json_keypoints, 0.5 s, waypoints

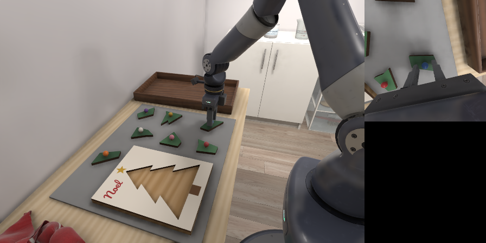R 455 -231 37, 1 0 -100, 0 -100 0, 35. Base. Camera 258 456 511, 35 -75 -56, -91 -41 -2
{"arm": {"points": [454.7, -230.7, 157.0, 455.5, -203.8, 36.9, 455.5, -258.7, 37.1]}, "base": [0.0, 0.0, 0.000]}

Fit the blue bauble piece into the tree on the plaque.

{"arm": {"points": [454.6, -231.1, 151.5, 454.6, -214.1, 31.5, 454.6, -248.1, 31.5]}, "base": [-0.1, 0.1, 0.000]}
